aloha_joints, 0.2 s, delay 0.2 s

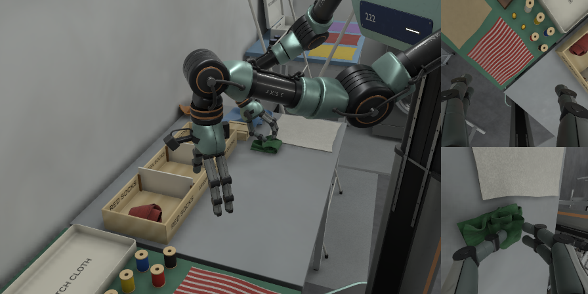R joints -14 41 64 62 -92 -161, 175 -462 54, -44 41 -80, -59 54 60, 23, tips 0 -21 146, 12 20 147, -12 20 147. L joints 44 -17 64 -13 -109 98, 613 96 312, 0 0 -100, 0 -100 0, 126, tips 0 75 145, 12 -74 147, -12 -74 147. Torso joints 940. Base. Camera 850 755 800, -32 -81 -50, -93 38 -1
[0.776, -0.293, 1.117, -0.220, -1.908, 1.705, 1.00, 0.000, 0.075, 0.145, 0.012, -0.074, 0.147, -0.012, -0.074, 0.147, -0.240, 0.716, 1.123, 1.088, -1.610, -2.804, 0.19, 0.000, -0.021, 0.146, 0.012, 0.020, 0.147, -0.012, 0.020, 0.147, 0.940, 0.000, 0.000, 0.000]

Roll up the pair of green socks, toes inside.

[0.778, -0.292, 1.114, -0.219, -1.906, 1.706, 1.00, 0.000, 0.075, 0.145, 0.012, -0.074, 0.147, -0.012, -0.074, 0.147, -0.517, 0.808, 1.453, 1.111, -1.307, -2.601, 0.28, 0.000, -0.027, 0.146, 0.012, 0.026, 0.147, -0.012, 0.026, 0.147, 0.940, 0.000, 0.000, 0.000]
